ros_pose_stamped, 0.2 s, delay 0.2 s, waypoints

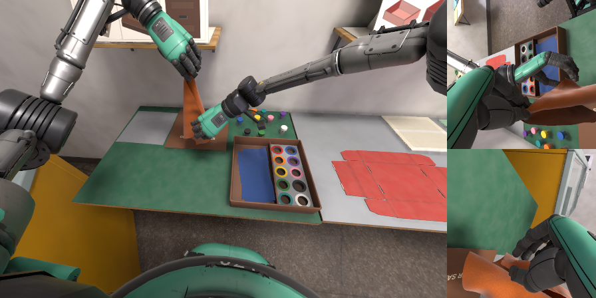R 497 142 180, 48 58 -66, -86 47 -21, 13, tips 15 31 124, 21 58 126, 4 61 125, -13 57 122, -27 61 109. L 537 173 358, 43 -23 -87, 71 69 17, 0, tips 13 -44 125, 23 -51 126, 4 -49 127, -13 -47 122, -28 -49 109. Base. Head 8 46. Camera 120 11 561, 62 10 -78, 14 -99 -1
right_pose: {position: {x: 0.4973, y: 0.1416, z: 0.1802}, orientation: {x: -0.499, y: 0.763, z: 0.121, w: 0.392}}
right_gripper: {position: 0.0133}
right_thumb: {thumb_x: 0.0154, thumb_y: 0.0313, thumb_z: 0.1242}
right_index: {index_x: 0.0211, index_y: 0.0582, index_z: 0.1256}
right_middle: {middle_x: 0.0044, middle_y: 0.0609, middle_z: 0.1250}
right_ring: {ring_x: -0.0126, ring_y: 0.0567, ring_z: 0.1221}
right_little: {little_x: -0.0274, little_y: 0.0610, little_z: 0.1091}
left_pose: {position: {x: 0.5374, y: 0.1735, z: 0.3583}, orientation: {x: 0.396, y: 0.883, z: -0.016, w: 0.251}}
left_gripper: {position: 0.0000}
left_thumb: {thumb_x: 0.0134, thumb_y: -0.0445, thumb_z: 0.1251}
left_index: {index_x: 0.0231, index_y: -0.0506, index_z: 0.1258}
left_middle: {middle_x: 0.0039, middle_y: -0.0494, middle_z: 0.1268}
left_ring: {ring_x: -0.0128, ring_y: -0.0473, ring_z: 0.1218}
left_little: {little_x: -0.0278, little_y: -0.0492, little_z: 0.1092}
base: {forward: 0.0000, left: 0.0000, turn_left: 0.000}
head: {pan: 0.140, tilt: 0.803}

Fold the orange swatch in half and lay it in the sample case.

right_pose: {position: {x: 0.4973, y: 0.1416, z: 0.1802}, orientation: {x: -0.497, y: 0.766, z: 0.122, w: 0.389}}
right_gripper: {position: 0.0000}
right_thumb: {thumb_x: 0.0150, thumb_y: 0.0379, thumb_z: 0.1242}
right_index: {index_x: 0.0211, index_y: 0.0507, index_z: 0.1256}
right_middle: {middle_x: 0.0044, middle_y: 0.0539, middle_z: 0.1251}
right_ring: {ring_x: -0.0126, ring_y: 0.0512, ring_z: 0.1211}
right_little: {little_x: -0.0275, little_y: 0.0533, little_z: 0.1092}
left_pose: {position: {x: 0.5368, y: 0.1741, z: 0.3585}, orientation: {x: 0.392, y: 0.885, z: -0.014, w: 0.251}}
left_gripper: {position: 0.0002}
left_thumb: {thumb_x: 0.0174, thumb_y: -0.0667, thumb_z: 0.1164}
left_index: {index_x: 0.0197, index_y: -0.0363, index_z: 0.1199}
left_middle: {middle_x: 0.0047, middle_y: -0.0412, middle_z: 0.1227}
left_ring: {ring_x: -0.0128, ring_y: -0.0472, ring_z: 0.1218}
base: {forward: -0.0002, left: 0.0002, turn_left: 0.000}
head: {pan: 0.141, tilt: 0.803}
